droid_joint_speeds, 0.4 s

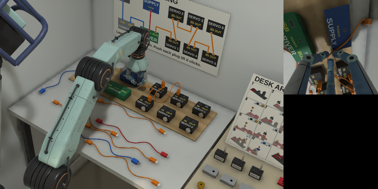R joints -8 30 57 -2 74 50, 629 80 57, 9 1 -100, 74 -67 5, 13, tips 0 -14 147, 12 7 147, -13 8 146. Torso joints 56. Base. Camera -564 -673 1152, 66 40 -64, 56 -83 5

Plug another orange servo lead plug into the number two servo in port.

[0.00, 0.00, 0.00, 0.00, 0.00, 0.00, 1.00, 0.000, 0.016, -0.002, -0.015, -0.007, -0.001, 0.014, -0.010, 0.000, 0.000, 0.000, 0.000, 0.000]
